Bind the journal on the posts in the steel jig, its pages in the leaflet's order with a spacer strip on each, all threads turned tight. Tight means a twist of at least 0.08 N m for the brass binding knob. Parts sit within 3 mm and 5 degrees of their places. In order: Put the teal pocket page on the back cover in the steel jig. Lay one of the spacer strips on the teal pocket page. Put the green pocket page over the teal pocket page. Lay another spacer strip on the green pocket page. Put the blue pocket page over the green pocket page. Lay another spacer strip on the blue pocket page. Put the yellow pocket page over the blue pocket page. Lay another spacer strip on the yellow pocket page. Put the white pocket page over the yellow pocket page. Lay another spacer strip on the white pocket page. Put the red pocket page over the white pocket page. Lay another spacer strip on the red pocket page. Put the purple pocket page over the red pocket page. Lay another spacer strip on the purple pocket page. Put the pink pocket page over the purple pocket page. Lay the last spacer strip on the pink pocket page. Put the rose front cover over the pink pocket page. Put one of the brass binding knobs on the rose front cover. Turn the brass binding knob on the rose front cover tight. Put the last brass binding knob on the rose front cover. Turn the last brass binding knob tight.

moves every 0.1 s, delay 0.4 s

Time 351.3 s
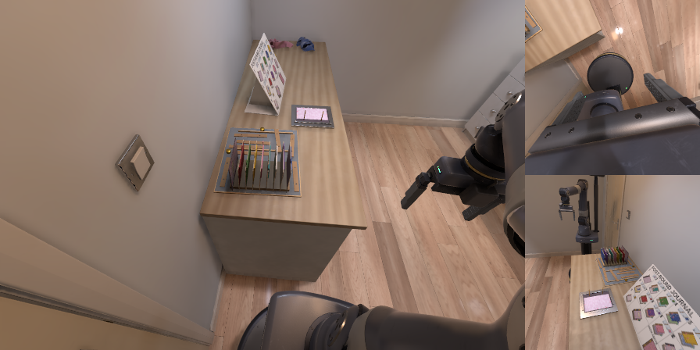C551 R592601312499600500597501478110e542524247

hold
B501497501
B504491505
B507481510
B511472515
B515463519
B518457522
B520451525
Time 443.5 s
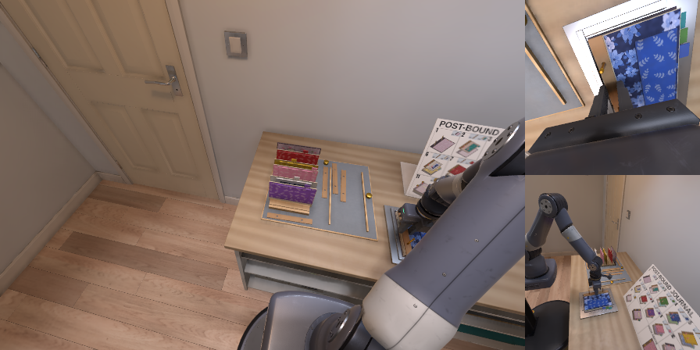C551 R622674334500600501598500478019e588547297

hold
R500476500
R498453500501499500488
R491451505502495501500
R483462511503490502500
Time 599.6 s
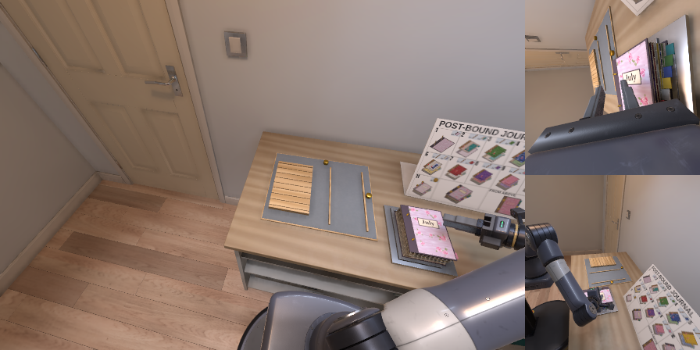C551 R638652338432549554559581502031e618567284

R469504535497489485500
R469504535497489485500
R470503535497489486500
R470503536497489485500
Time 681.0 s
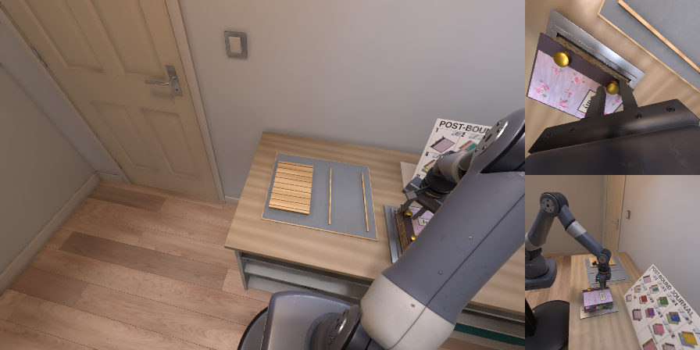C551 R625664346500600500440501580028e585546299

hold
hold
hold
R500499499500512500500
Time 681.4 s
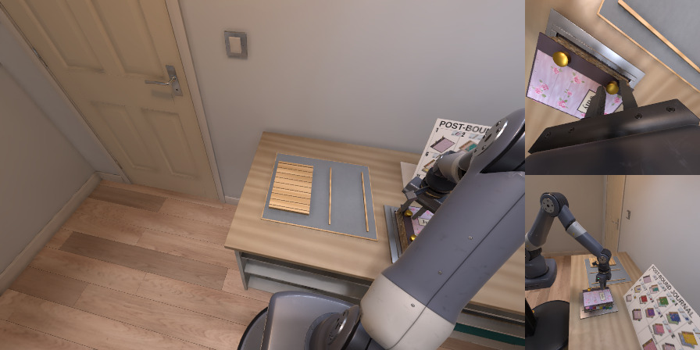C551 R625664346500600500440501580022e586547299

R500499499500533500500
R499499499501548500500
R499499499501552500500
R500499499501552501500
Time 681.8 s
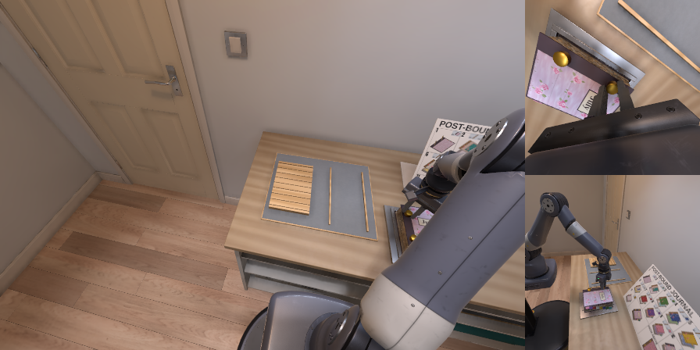C551 R625664346500600499446501584021e585547299

R500499500501552501500
R500499500500552500500
R500499500500553500500
R499499500501553500500
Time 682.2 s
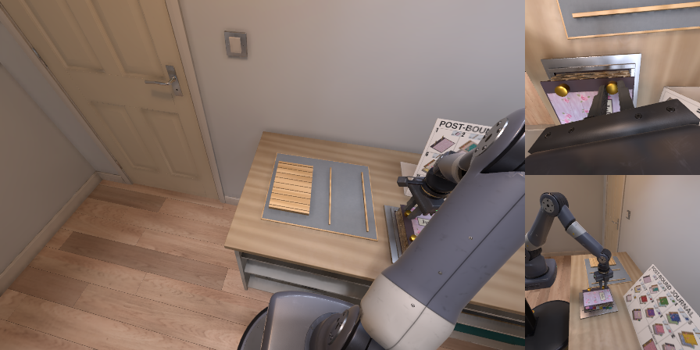C551 R625664346500600500509500600021e585547299

R499499499501553500500
R500499500500552500500
R500499500500553500500
R500499500501553500500
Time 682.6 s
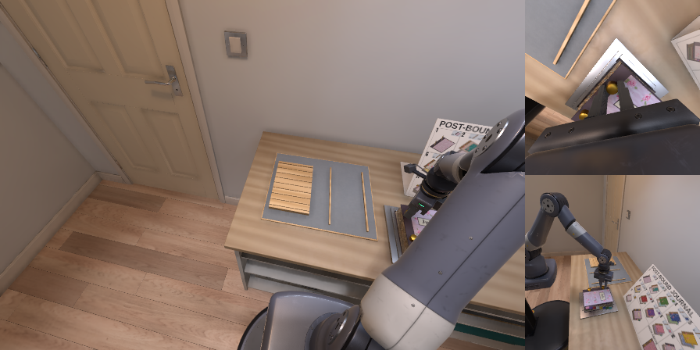C551 R625664346500600500584500555021e586547299

R500499500501553500500
R500499500501553500500
R500499500501553500500
R500499500501552500500
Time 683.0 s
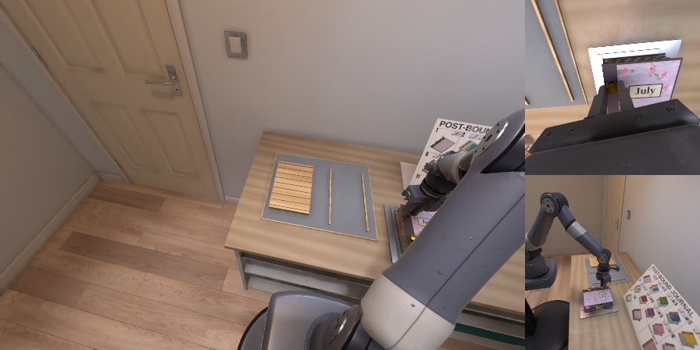C551 R625664346499600500598501479021e586547299

R500499500500553500500
R501499499501553500500
R501499499501552500500
R500499499501552500500
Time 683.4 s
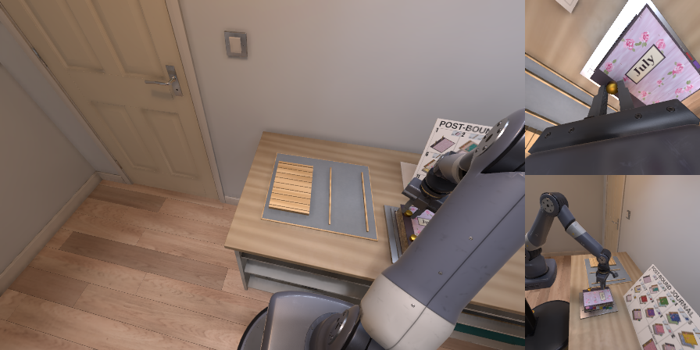C551 R625664346500600500553500415021e586547299

R500499499500553500500
R500499499500553500500
R500499499501553500500
R500499499501553500500
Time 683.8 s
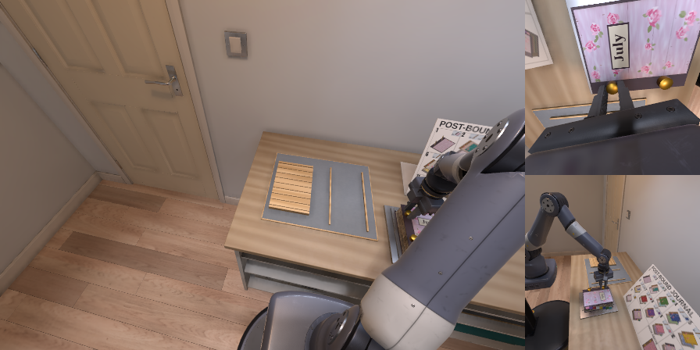C551 R625664346500600500485500401021e586547299

R500499499500552500500
R500499499500553500500
R500499499500553499500
R500499499500541499500
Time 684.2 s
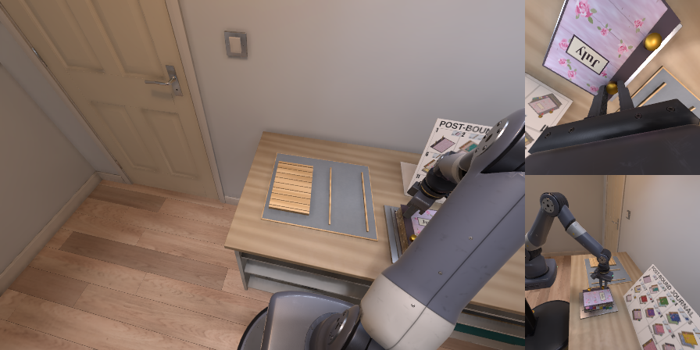C551 R625664346500600500413500450021e586547299

R500499500500520500500
hold
hold
hold
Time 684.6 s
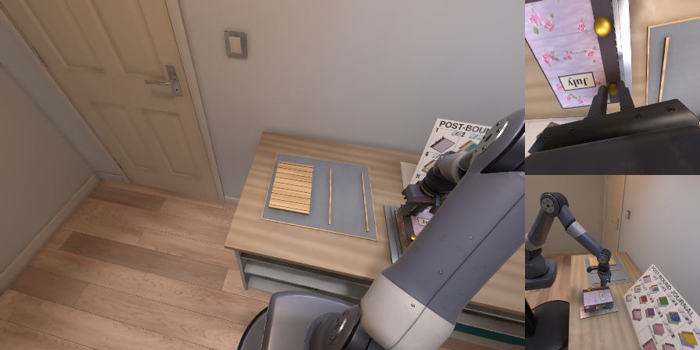C551 R625664346500600499402501521022e585547299

hold
R500499499
hold
hold
R500499499500513500500
R500499499501523500500
R500499499501517500500
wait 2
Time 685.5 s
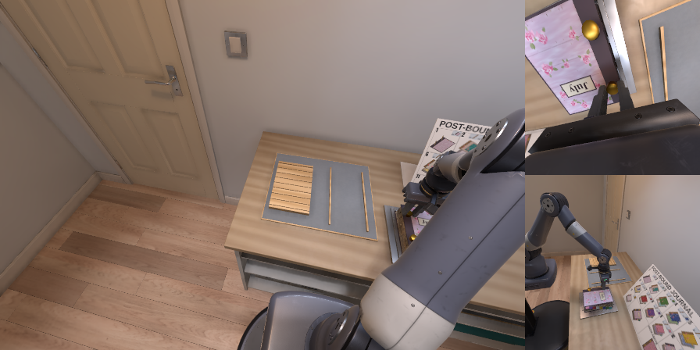C551 R625664346500600499404500528021e586547299

hold
hold
hold
R500499500500500499510
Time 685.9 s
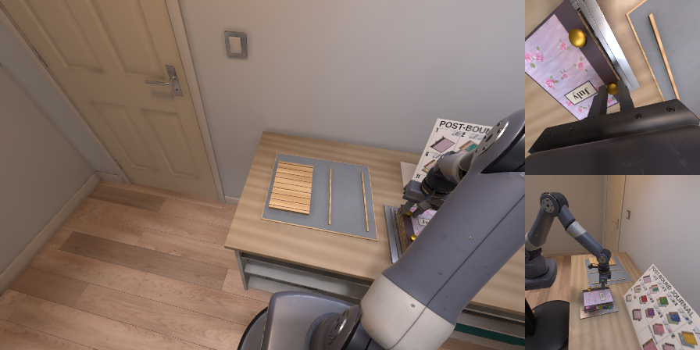C551 R625664346500600500411500546021e586547299

hold
hold
hold
hold
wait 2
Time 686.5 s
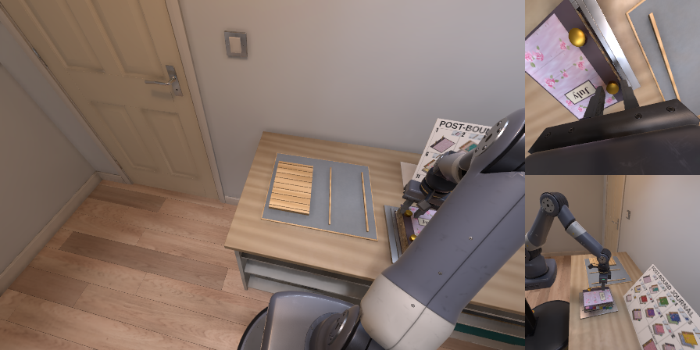C551 R625664346501600500411501546031e585546299

hold
R499500499
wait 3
R498481501500497500500
R496465502500492500500
R492473503500487500500
R490488504499483500500
R490498505499482501500
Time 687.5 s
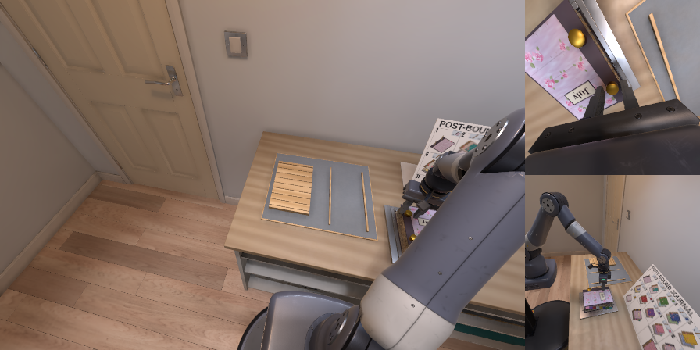C551 R624661346501600500410501544031e584545298

R490501505500481500500
R490502505500481500500
R489502505500481500500
R489502505500481500500
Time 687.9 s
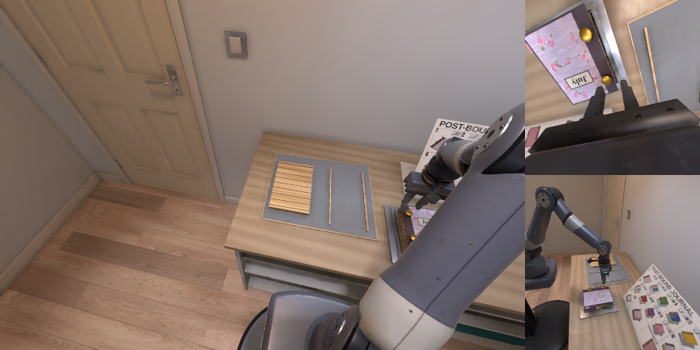C551 R621654348501600499403501526031e581542296

R490502505500482500500
R490502505500482500500
R489503505500481500500
R489502505500481500500
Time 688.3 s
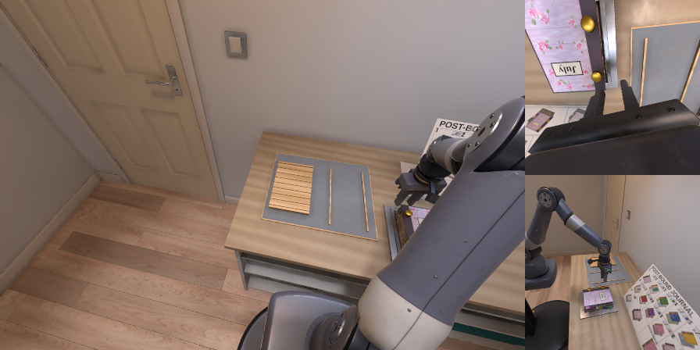C551 R617655350501600500400501497031e579542297

R490502505500481501500
R490502505500481501500
R490502505500481500500
R489502505500482500500
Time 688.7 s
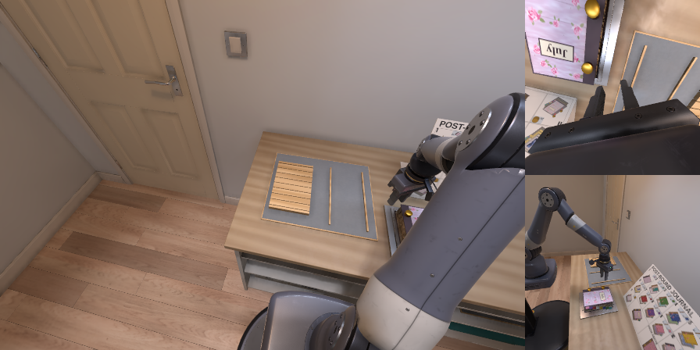C551 R612656353501600500405501468031e577542298

R489502505500482500500
R490502505500481500500
R490502504500481500500
R489502505500481500500
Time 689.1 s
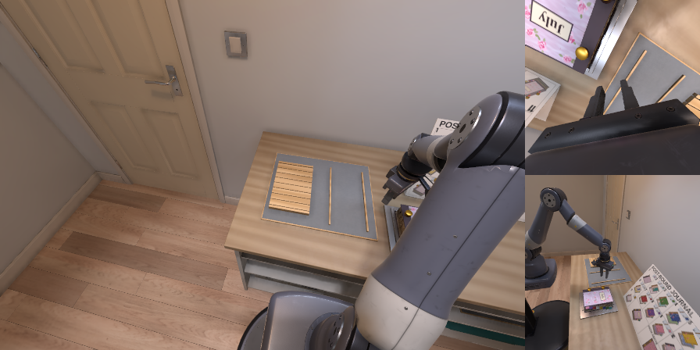C551 R608657355500600500418500442031e575543300

R490502505500482500500
R490502505500482500500
R490502505500481500500
R490502505500481500500
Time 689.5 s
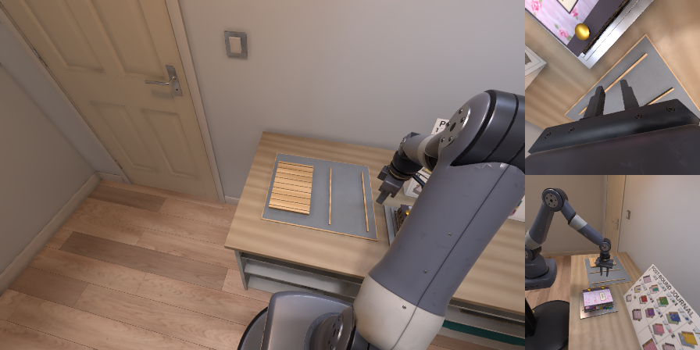C551 R602658358501600500441500419031e573543302

R490502505501481500500
R489502505501481500500
R489502505500481500500
R490502505499481500500
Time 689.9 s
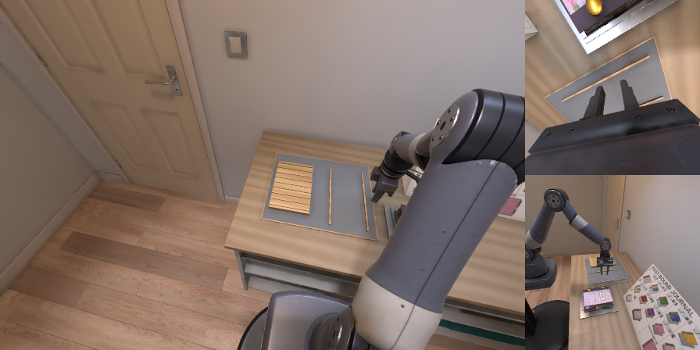C551 R598660360501600500466500406031e571544304

R490502505500482500500
R490502504500482501500
R489502504500481501500
R489502505500481500500
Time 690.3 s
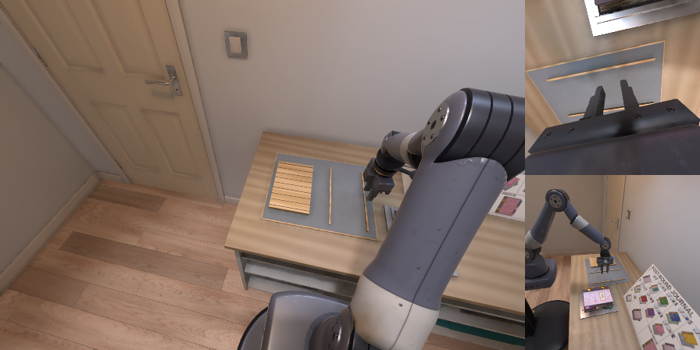C551 R594661363501600500492500400031e570544305

R490502505500481500500
R490502505500482500500
R490502505500482500500
R490502505500481500500
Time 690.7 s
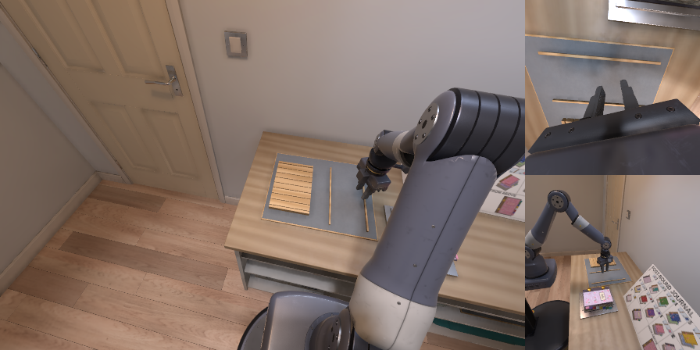C551 R589662365500600500524500403031e567545307

R490502505500481500500
R489502505500481500500
R489503505500481500500
R490503505500482500500
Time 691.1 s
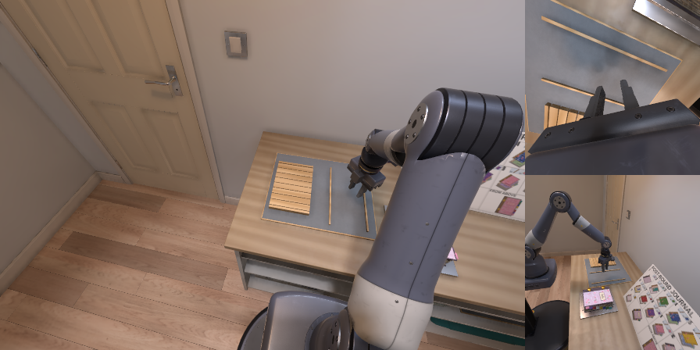C551 R585663367500600500547500412031e566546309

R490503505500482500500
R489504505500481500500
R488506505500481500500
R488508506501482500500
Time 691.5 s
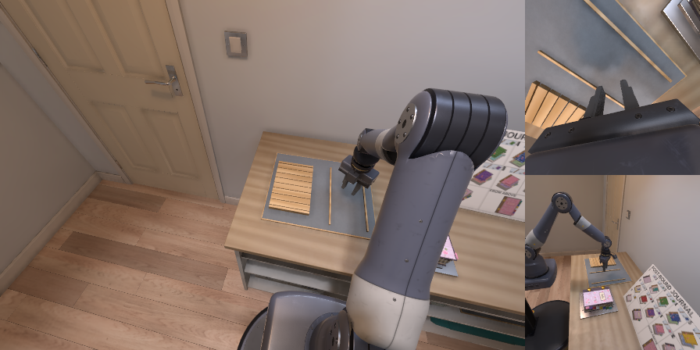C551 R580664370500600500571500429031e564547311

R488510506500482500500
R487512506500483500500
R488513505500486500500
R491511504500489501500
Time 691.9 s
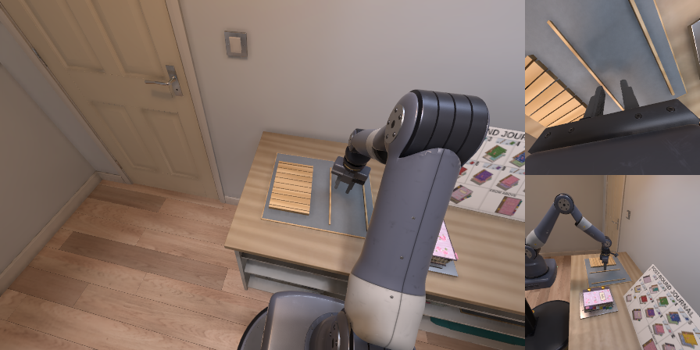C551 R575667373500600500588500452031e562548313

R494507503500493501500
R497503501500497500500
hold
R501499499501500500500
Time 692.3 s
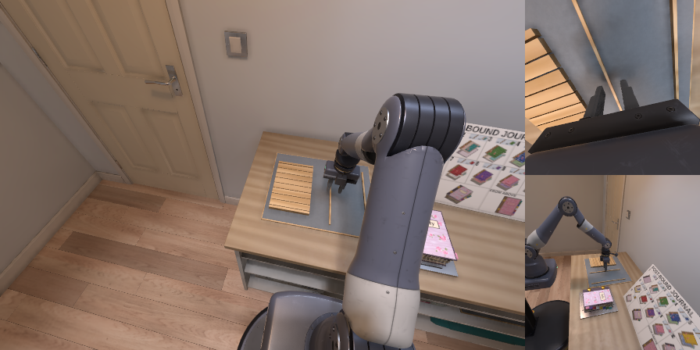C551 R569673376500600500597500477031e559553318

hold
hold
hold
hold
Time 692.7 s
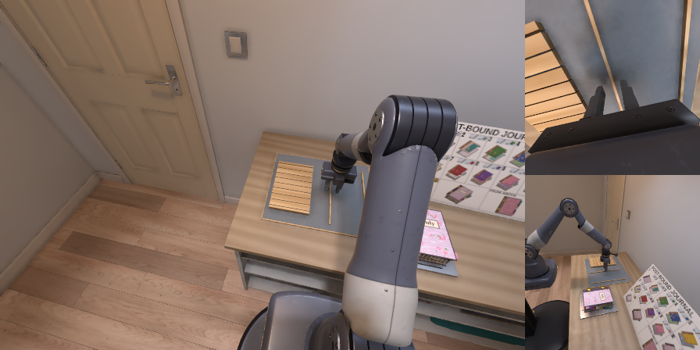C551 R569674376500600500598500479031e559554319

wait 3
R500506500
R500512502
R500512502
R500508500
R500504499
R500502499
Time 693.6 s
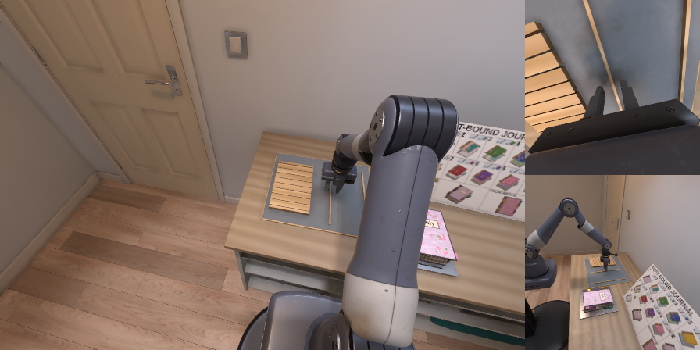C551 R569676376500600500598500479031e559555320

hold
hold
R501499499500500500469
hold
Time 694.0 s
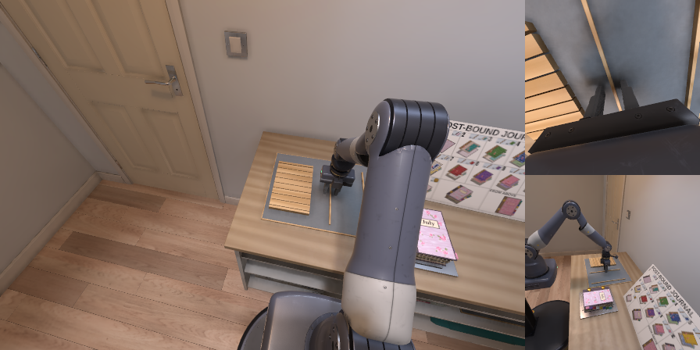C551 R569679377500600500598500479031e559557322

hold
hold
hold
hold
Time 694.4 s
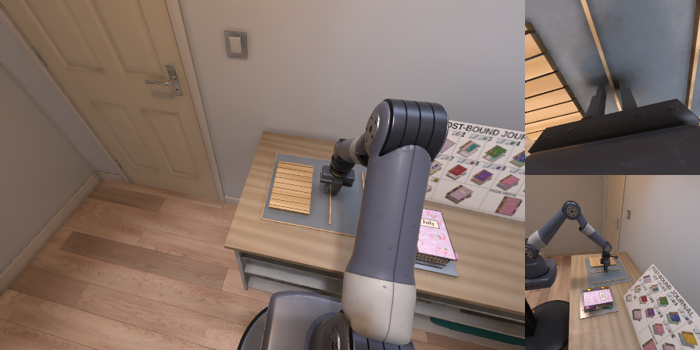C551 R569679377500600500598500479022e559557322

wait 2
R500500502
R501500505500501500500
R502500512
R504499518
R506499524501502500500
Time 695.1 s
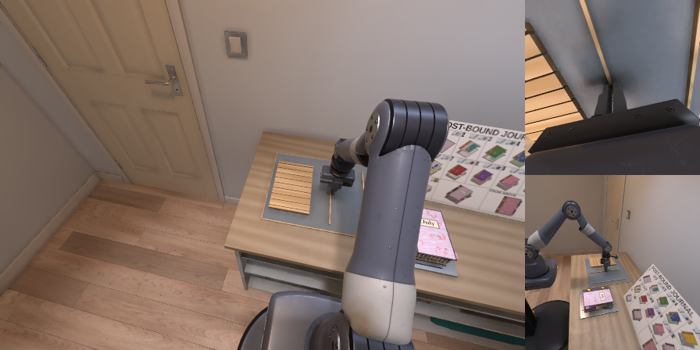C551 R569679377500600500598500479006e559557322

R507499528501503500500
R507499530
R508499532
R508499532
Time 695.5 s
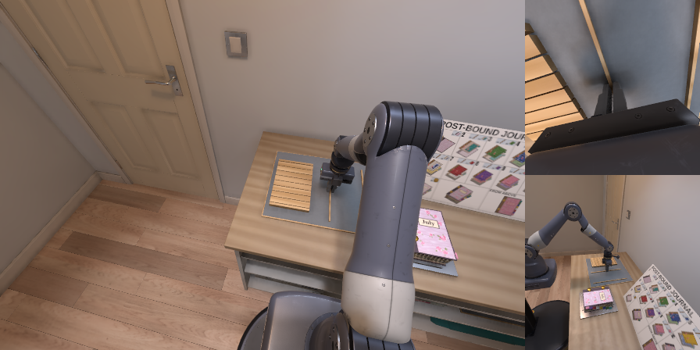C551 R570679382500600499598500479006e560561325

R508499529
R506498523
R505498517
R503498510
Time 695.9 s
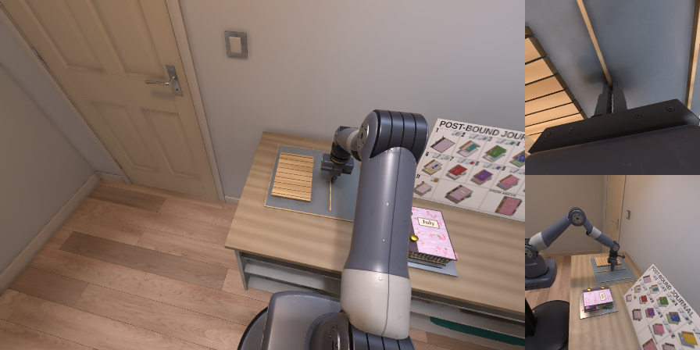C551 R572680395499600498598500478006e561570331

R502498506
R501498503
hold
hold
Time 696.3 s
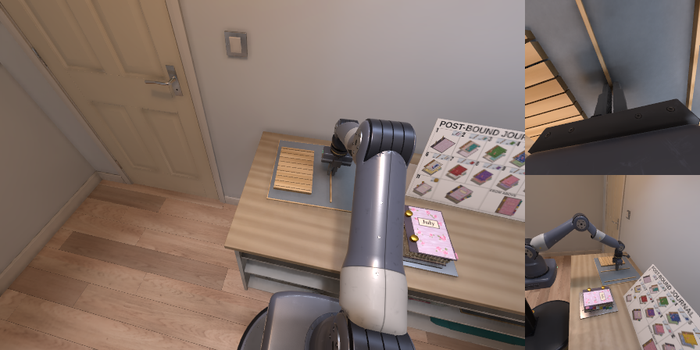C551 R574680403499600499598500478006e562575333

hold
hold
hold
R501498500501502500512
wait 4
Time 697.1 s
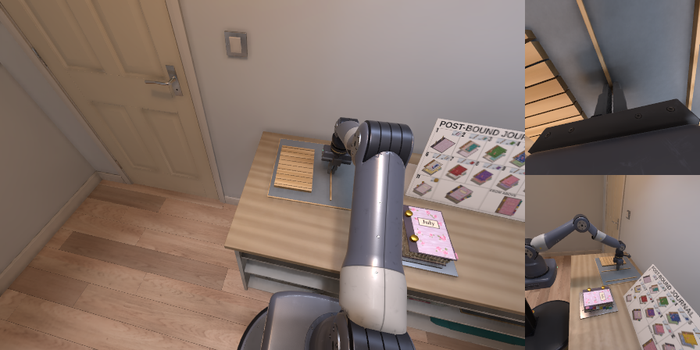C551 R575680404499600499598500478006e562576334

hold
R500477498
R501456496500500500540
R504451486500500500540
R507458475500500500538
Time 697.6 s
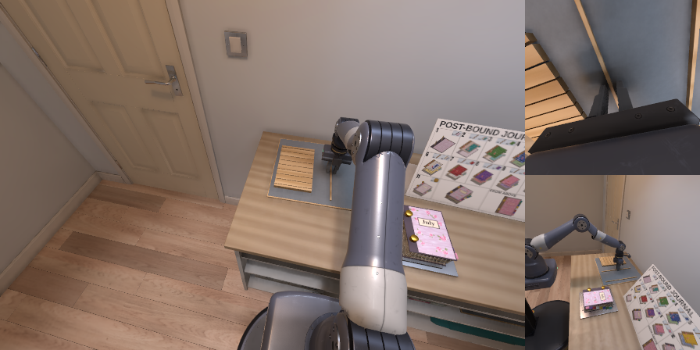C551 R575680404500600500597500477018e562575333

R509460467
R510465463
R511467461499500500500
R511468461
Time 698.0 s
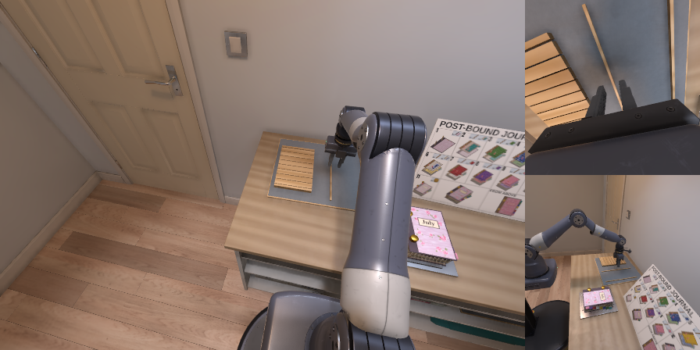C551 R576663400500600500597500476035e562562325

R511467461
R510468462
R510469464
R509473468
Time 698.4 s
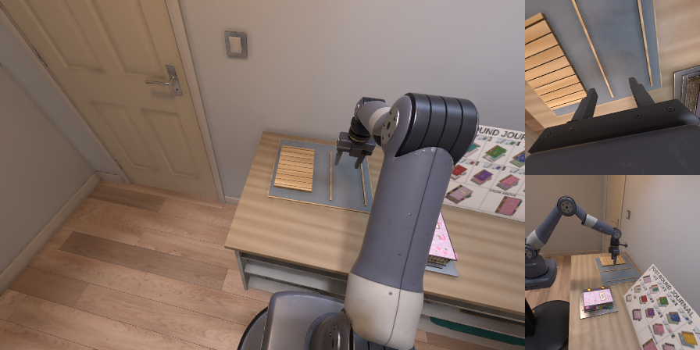C551 R580648384500600500597500477060e562546310

R507481476
R504488485
R502494493
hold
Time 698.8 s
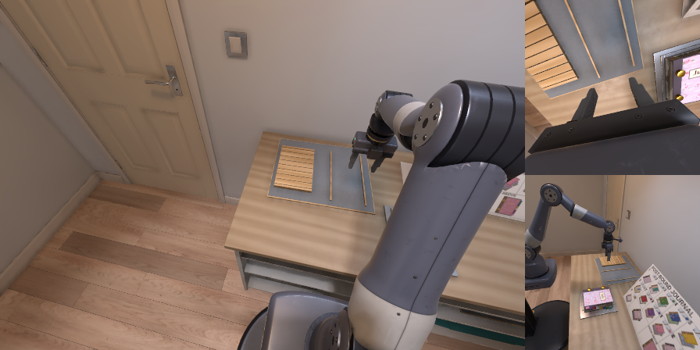C551 R585634369500600501597500477060e561536295

hold
R500500499
hold
hold
